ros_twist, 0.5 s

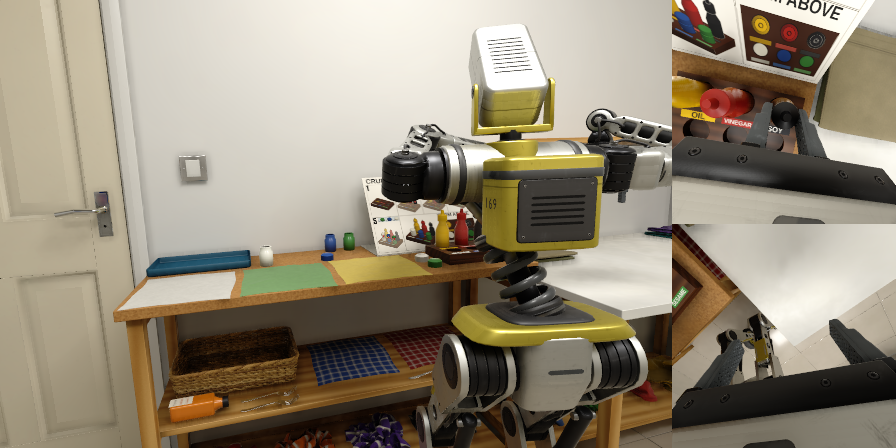R 260 -360 192, 0 0 -100, -26 -97 0, 110. L 492 -139 131, 40 8 -91, 21 -98 0, 30. Base. Camera -730 395 301, 99 -3 -15, -4 -100 -4

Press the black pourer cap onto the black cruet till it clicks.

right_twist: {linear: {x: 0.000, y: 0.000, z: 0.000}, angular: {x: 0.00, y: 0.00, z: 0.00}}
right_gripper: {position: 0.110}
left_twist: {linear: {x: 0.001, y: 0.000, z: -0.002}, angular: {x: 0.00, y: 0.00, z: 0.00}}
left_gripper: {position: 0.020}
cmd_vel: {linear: {x: 0.000, y: 0.000}, angular: {z: 0.000}}
